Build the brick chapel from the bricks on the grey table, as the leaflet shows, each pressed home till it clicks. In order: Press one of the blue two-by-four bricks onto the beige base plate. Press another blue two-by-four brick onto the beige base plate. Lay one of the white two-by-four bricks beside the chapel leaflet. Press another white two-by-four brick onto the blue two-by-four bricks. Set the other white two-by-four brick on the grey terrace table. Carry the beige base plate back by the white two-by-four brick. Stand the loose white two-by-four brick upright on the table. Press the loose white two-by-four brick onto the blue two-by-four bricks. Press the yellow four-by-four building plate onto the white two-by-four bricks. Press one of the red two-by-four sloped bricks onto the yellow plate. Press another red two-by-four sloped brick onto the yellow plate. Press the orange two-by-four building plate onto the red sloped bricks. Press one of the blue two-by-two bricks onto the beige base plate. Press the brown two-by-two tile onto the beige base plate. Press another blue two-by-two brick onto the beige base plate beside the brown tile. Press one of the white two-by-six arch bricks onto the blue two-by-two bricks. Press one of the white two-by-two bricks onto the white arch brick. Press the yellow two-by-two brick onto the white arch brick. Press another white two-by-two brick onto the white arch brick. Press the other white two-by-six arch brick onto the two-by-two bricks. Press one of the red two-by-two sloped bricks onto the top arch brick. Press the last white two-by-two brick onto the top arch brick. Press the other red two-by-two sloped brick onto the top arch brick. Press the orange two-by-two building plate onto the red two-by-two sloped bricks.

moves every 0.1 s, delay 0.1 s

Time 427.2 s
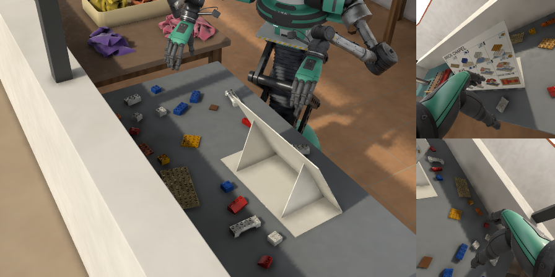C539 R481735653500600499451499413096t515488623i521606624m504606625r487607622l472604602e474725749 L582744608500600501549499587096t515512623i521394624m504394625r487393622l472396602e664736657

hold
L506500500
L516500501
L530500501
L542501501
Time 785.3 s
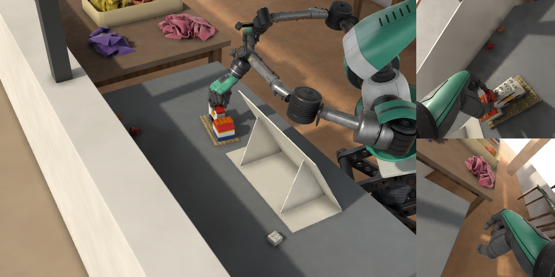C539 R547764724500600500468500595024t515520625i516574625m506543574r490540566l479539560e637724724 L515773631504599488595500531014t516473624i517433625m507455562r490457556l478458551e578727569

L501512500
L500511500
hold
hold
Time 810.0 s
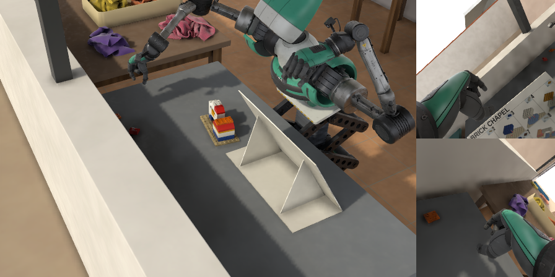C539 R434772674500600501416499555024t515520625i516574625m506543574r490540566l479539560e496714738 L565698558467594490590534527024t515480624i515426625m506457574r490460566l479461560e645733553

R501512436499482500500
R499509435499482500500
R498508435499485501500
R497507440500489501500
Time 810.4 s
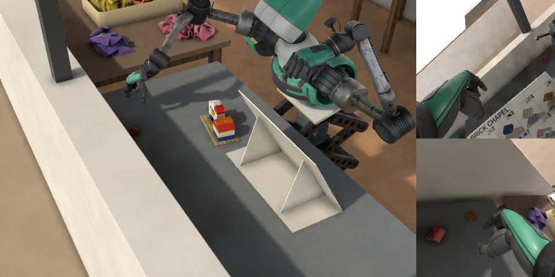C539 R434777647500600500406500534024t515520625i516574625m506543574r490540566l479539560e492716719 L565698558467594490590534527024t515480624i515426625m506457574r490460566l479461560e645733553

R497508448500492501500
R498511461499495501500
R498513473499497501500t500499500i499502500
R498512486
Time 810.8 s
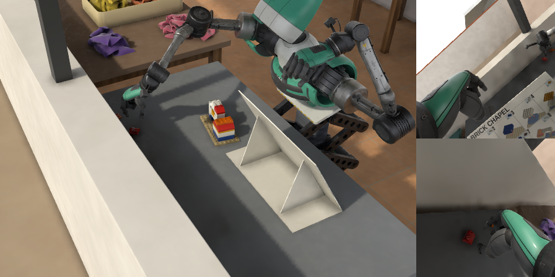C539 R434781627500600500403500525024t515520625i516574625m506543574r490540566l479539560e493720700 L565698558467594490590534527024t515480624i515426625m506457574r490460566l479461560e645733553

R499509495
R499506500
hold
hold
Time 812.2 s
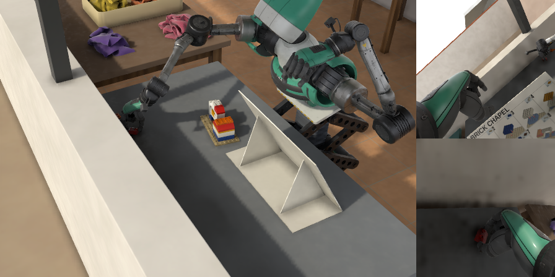C539 R433792625499600500403500524018t515524625i515572625m506543574r490540566l479539560e493727695 L565698558467594490590534527024t515480624i515426625m506457574r490460566l479461560e646733553

Rt500505500i500496500
Rt500501500i500499500
Rt501509497i501492498m500500499r500500499l500500499
Rt502517495i503483496m500500497r500500497l500500497
Rt502523492i503478493
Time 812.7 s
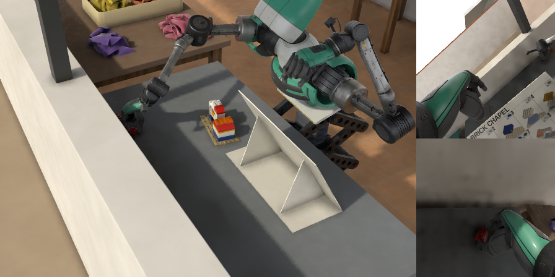C539 R433793625499600500403500524014t515528624i515570625m506543574r490540566l479539559e493727695 L565698558467594490590534527024t515480624i515426625m506457574r490460566l479461560e646733553

Rt502521493m500500497r500500497l501500497
R501499501t502522493i503478493m500500497r500500497l501501497
R502493501m500500497
R506484501500503500500m500500497r500500497l500500498
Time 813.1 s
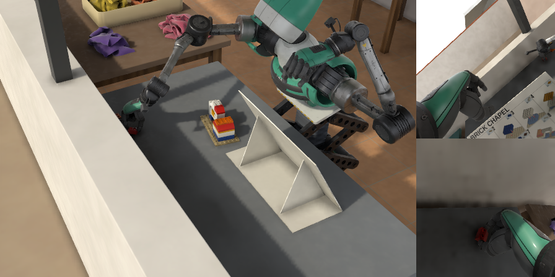C539 R433792625499600500403500524013t515528624i516569625m507544570r490540562l479539555e493727695 L565698558467594490590534527024t515480624i515426625m506457574r490460566l479461560e646733553

R517476502500508500500m500500497r500500497l500500498
R529472503500513500500
R543473506500518499500i502478493m500500497r500501497l500501498
R552475509501521499500e505479501
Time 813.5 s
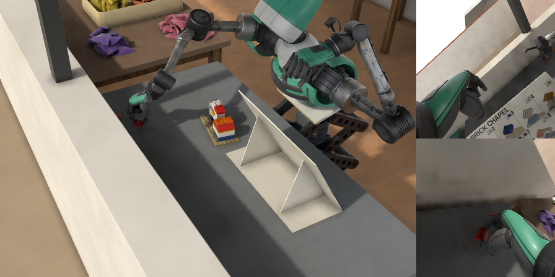C539 R441782626499600499407499536013t515529624i516569625m507544566r491540559l479540553e494722697 L565698558467594490590534527024t515480624i515426625m506457574r490460566l479461560e646733553

R556478512501517500500e505477507
R557479515m500501498r499501499l500501499
R556478517501492500500
R556477518501478499500
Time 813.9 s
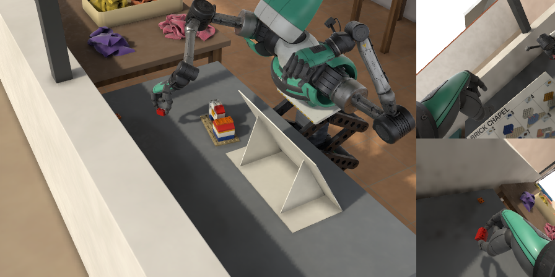C539 R464773631498600500414499552013t515528624i515569625m507544564r490541557l479541552e495713700 L565698558467594491590534527024t515480624i515426625m506457574r490460566l479461560e646733553

R556478519501470499500m500501499r500501499l500501499
R557480519501468499500
R558483519501467499500
R557487519501468499500
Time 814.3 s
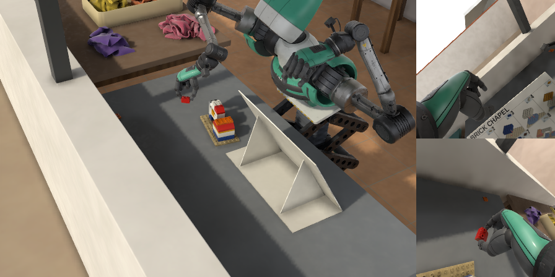C539 R486764638498600500401498513014t515528624i515569625m507545562r490542556l478542551e496705716 L565698558467594491590534527024t515480624i515426625m506457574r490460566l479461560e646733553

R552494518500471499500
R543500516500475499500e505499527
R530506511500482499500
R519510507500488499500
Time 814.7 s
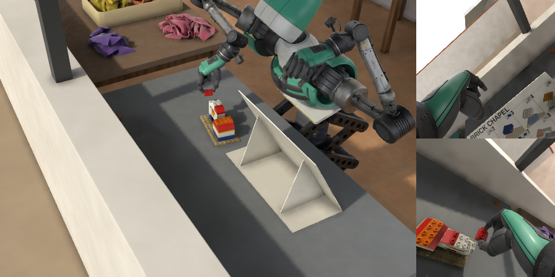C539 R506762645497600499403497475014t515528624i515569625m507545562r490542556l478542551e498704729 L565698558467594490590534527024t515480624i515426625m506457574r490460566l479461560e646733553

R510511503
R504507502501498499500
R501503500
hold
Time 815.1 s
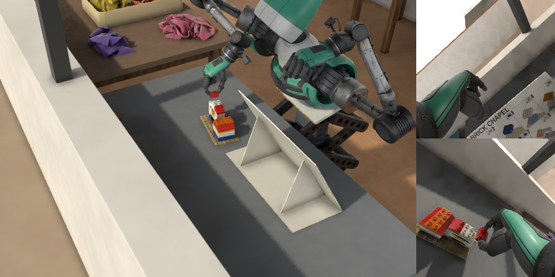C539 R509765646498600500405498468014t515528624i515569625m507545562r490542556l478542551e498705732 L565698558467594490590534527024t515480624i515426625m506457574r490460566l479461560e646732553

R500501500
hold
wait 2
R501510498500499500500
R501518496
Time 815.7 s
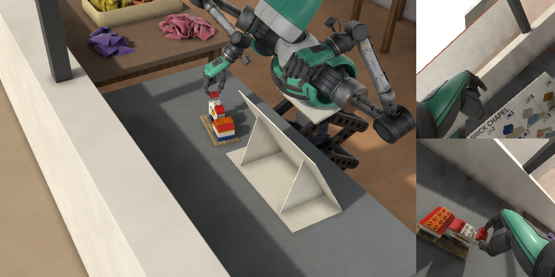C539 R509765646498600500405498468014t515528624i515569625m507545562r490542556l478542551e498705732 L565698558467594490590534527024t515480624i515426625m506457574r490460566l479461560e646732553

R501518496
R501510496
R501505498
R500503499
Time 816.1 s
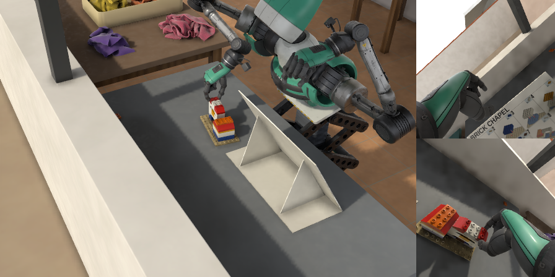C539 R510771645498600500405498467014t515528624i515569625m507545562r490542556l478542551e497707729 L565698558467594490590534527024t515480624i515426625m506457574r490460566l479461560e646732553

R498503500
R497503499
R499502500
R502502501
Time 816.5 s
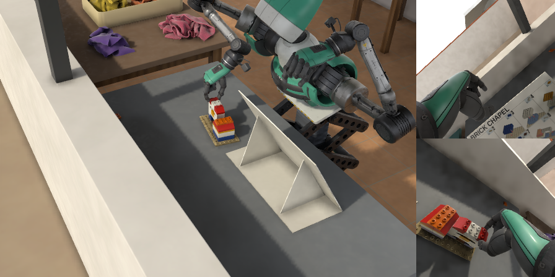C539 R509771644498600500405498467014t515528624i515569625m507545562r490542556l478542551e497707728 L565698558467594490590535527024t515480624i515426625m506457574r490460566l479461560e646732553

R505503502
R505503502
R502502501
R498502500
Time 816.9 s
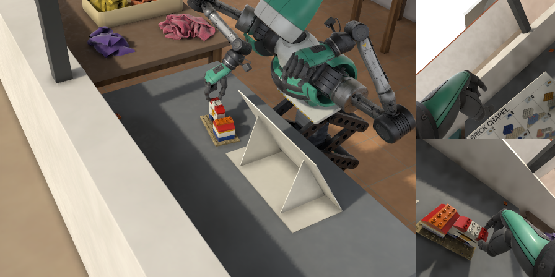C539 R510771645498600500405498467014t515529624i515569625m507545562r490542556l478542551e496707728 L565698558467594490590534527024t515480624i515426625m506457574r490460566l479461560e646732553

hold
hold
hold
R499505500t503523492i503477492r500501500
R500507500
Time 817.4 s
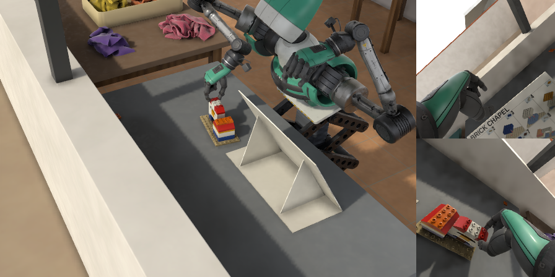C539 R510771645498600500405498467014t515528624i515569625m507545562r490542556l478542551e496707728 L565698558467594490590535527024t515480624i515426625m506457574r490460566l479461560e646732553

R500509500
R500510500
hold
R500508500
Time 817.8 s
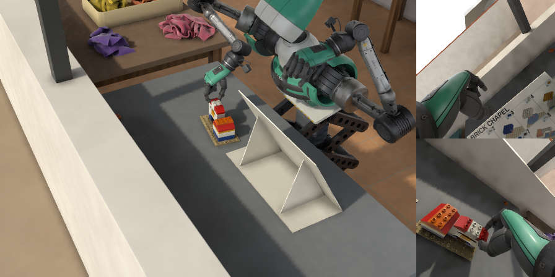C539 R510772644498600499405498467014t515528624i515568624m507545562r490543556l478542550e496708728 L565698558467594490590535527024t515480624i515426625m506457574r490460566l479461560e646732553

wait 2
R500504500t502512497i502488497
R500502500500500500500t500501500i500500501
R500501500t500499500i500501500
R500500500t500499500i500501500
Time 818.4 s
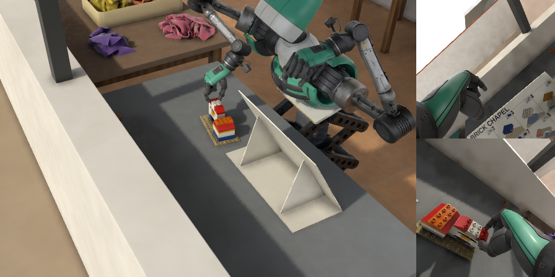C539 R510772644498600499405498467015t515527624i515569625m507545562r490543556l478542550e496708728 L565698558467594490590534527024t515480624i515426625m506457574r490460566l479461560e646733553

Rt500498500i500501500
Rt500498500i500502500
Rt500497500i500503500
Ri500502500m500500501
R500500500t500496500m500499505r500500503l500499501
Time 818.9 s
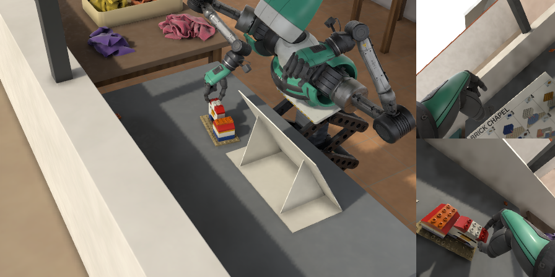C539 R510772644498600499405498467020t514524624i514572625m507545562r490543556l478542550e496708728 L565698558467594490590534527024t515480624i515426625m506457574r490460566l479461560e646732553

R500497500t501497500m500499506r500498506l501498505
R500493500t501497500i501500500m500500506r500498504l501497505
R500492500m500500506r500498506l501498506
R501493500m500499505r500499505
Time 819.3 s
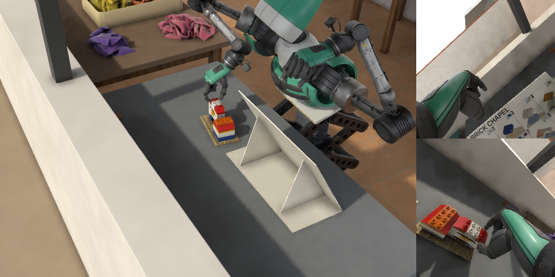C539 R510771644498600499405498467023t515521624i514574625m507544568r490542561l479540554e496707728 L565698558467594490590534527024t515480624i515426625m506457574r490460566l479461560e646732553

Rm500499504l500500503
hold
Rl500500502
Rm500500501
hold
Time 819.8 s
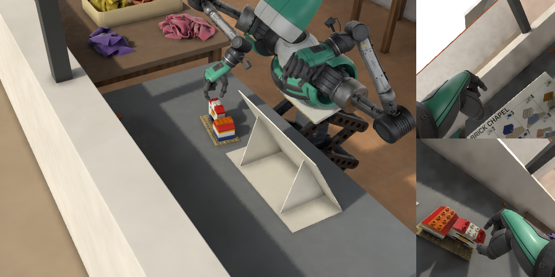C539 R510769644498600499405498467024t515520624i515573625m507544574r490541566l479539559e497707729 L565698558467594490590534527024t515480624i515426625m506457574r490460566l479461560e646732553

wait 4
Rt500499501i500502501
R500501501t500492502i499510502
Rt500481501i499521501
R500501500t500473499i500527498
Rt500476497i501522497e501497500
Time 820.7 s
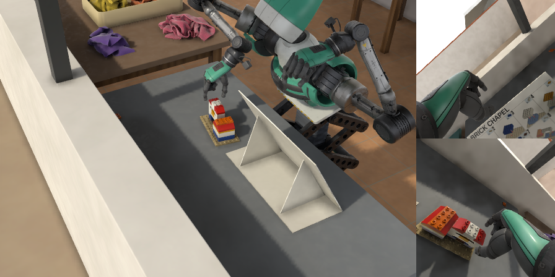C539 R510769645498600499405498467043t515508626i514589627m507544574r490541566l479539560e497707729 L565698558467594490590534527024t515480624i515426625m506457574r490460566l479461560e646732553

R500501500t500485497
hold
hold
hold
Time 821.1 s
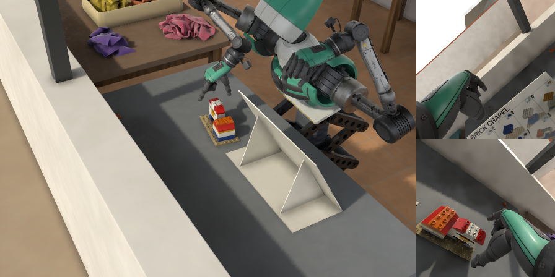C539 R510769644498600499405498467071t515488623i515606624m507544574r490541566l479539560e497706729 L565698558467594490590534527024t515480624i515426625m506457574r490460566l479461560e646732553

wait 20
R499500500t500502501
R491496500t500512502i500494502
R479493501499499500500t500516501i499489502
R465491501t500514498i499489501
R452493502t500510493i500488498
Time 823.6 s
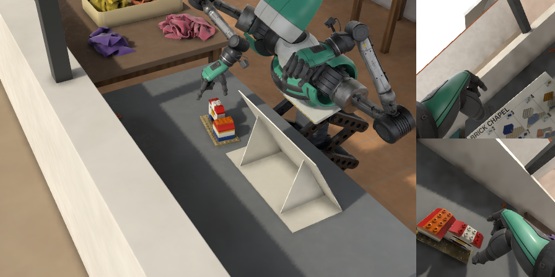C539 R506767644498600499406498467059t515498625i515600625m507544574r490541566l479539560e497707732 L565698558467594490590534527024t515480624i515426625m506457574r490460566l479461560e646732553

R442495502t500510487i500490493
R436500502500499499500t501510485i501488485e501511516
R433506501500496500500t501508489i501489484
R433512501500492500500t501506494i501492489
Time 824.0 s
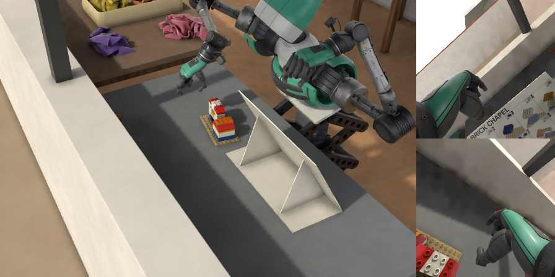C539 R484765645499600499406499466036t515513613i515584619m507544574r490541566l479539560e498712739 L565698558467594490590534527024t515480624i515426625m506457574r490460566l479461560e646732553

R436521502500487500500t500504498i500500503m500500499l500500499
R438526504499484500500t500502499i500500499m499500500l501500500
R437525505499486500500i500499498
R435519505499490500500e494511491
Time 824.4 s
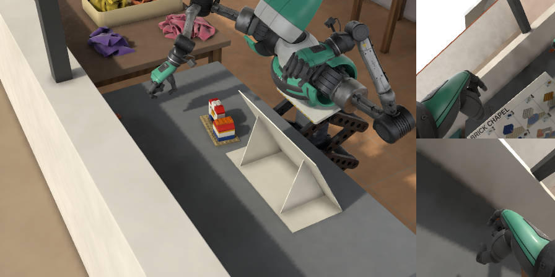C539 R457772646500600500413500451027t516518607i516578612m506544574r490541566l479539559e496719742 L565698558467594490590534527024t515480624i515426625m506457574r490460566l479461560e646733553

R434514504
R434512503500498501500m501500500
R439512502
R447513501500501501500
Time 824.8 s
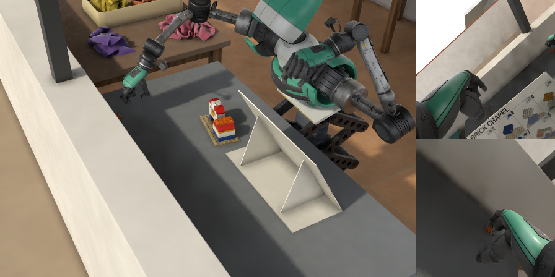C539 R430778648501600500417501444026t516519607i516576608m506544574r490541566l479539560e493724735 L565698558467594490590534527024t515480624i515426625m506457574r490460566l479461560e645733553

R461516500
R474517499
R486515499
R494510499
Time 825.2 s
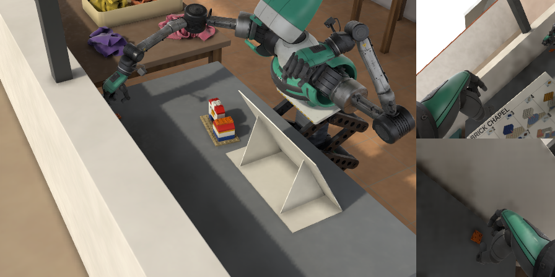C539 R413784649501600500417501444026t516519607i516576607m507544574r490541566l479539560e490729725 L565698558467594490590534527024t515480624i515426625m506457574r490460566l479461560e645733553

R499505499
hold
hold
R500512500
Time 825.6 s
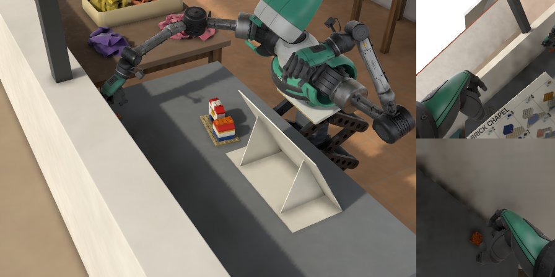C539 R411787648500600500417500444026t516519607i516576607m507544574r490541566l479539560e490731723 L565698558467594490590534527024t515480624i515426625m506457574r490460566l479461560e645733553

R501522500500501501500
R501528500
R500523500
R500517500
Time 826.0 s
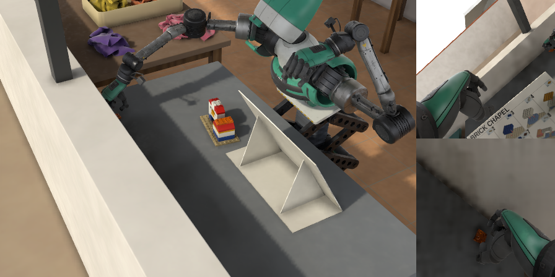C539 R411794648500600500416500445026t516519607i516576607m507544574r490541566l479539560e490733723 L565698558467594490590534527024t515480624i515426625m506457574r490460566l479461560e645733553

R501511500
R500506500
R500504500
hold
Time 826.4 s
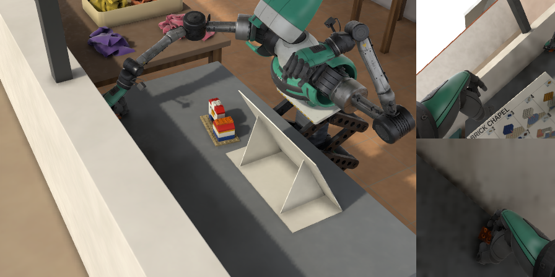C539 R411799648500600500416500445026t516519607i516576607m507544574r490541566l479539560e490735722 L565698558467594490590534527024t515480624i515426625m506457574r490460566l479461560e645733553

hold
Rt501505500i501495501
hold
hold
Ri500495500
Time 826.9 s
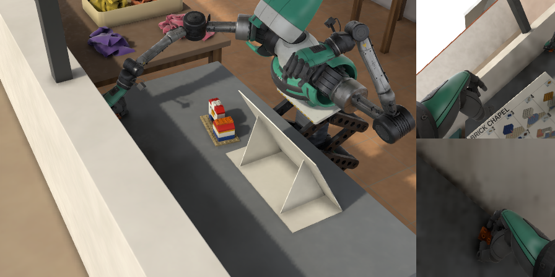C539 R411799648499600500416499445020t517523607i517572607m507544574r490541566l479539560e489736722 L565698558467594490590534527024t515480624i515426625m506457574r490460566l479461560e645733553

Ri500495500
Rt500501500i500495500
Ri500500501
Rt500503499i501497499m500500499l500500499
Rt500507497i501493497m500500497r500500497l500500498
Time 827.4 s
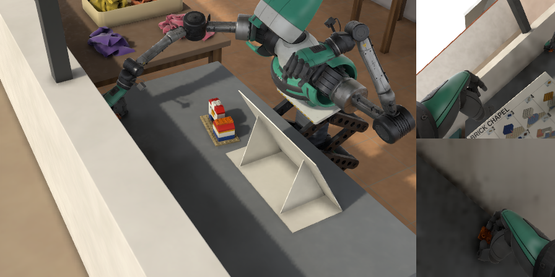C539 R411799648499600500416499445017t517524607i517568607m507544574r490541566l479539560e489736722 L565698558467594490590534527024t515480624i515426625m506457574r490460566l479461560e645733553

Rt501511496i502490495l500500497
Rt501510497m500500497
R500502500t501512497i502488496m500500497r500500497l501500497
Rt501511496m500500497
Rm500500497r500500497l501501498
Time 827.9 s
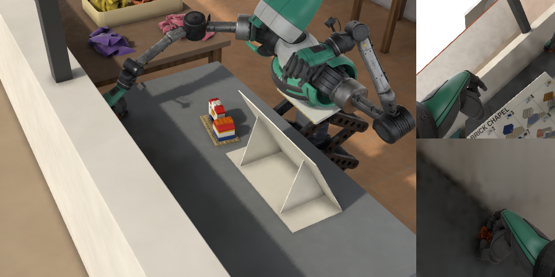C539 R411799648500600500416500445015t517525606i518567607m507544570r490540562l479539556e489736722 L565698558467594490590534527024t515480624i515426625m506457574r490460566l479461560e645733553

Rm500500497r500500497l500500498
R501500500
R502495500m500500497r500501497l500500498
R506487500500499500500
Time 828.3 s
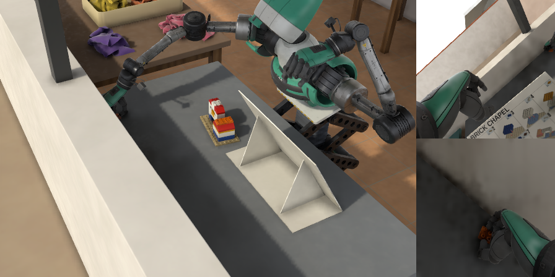C539 R412799648500600500416500445015t517525607i518567608m507544567r491540559l479539554e489735722 L565698558467594490590534527024t515480624i515426625m506457574r490460566l479461560e645733553

R513478501
R525475501500499500500m500501498r499501499l500501499e504481520
R538477502500499499500e507480528
R549481501e509481531
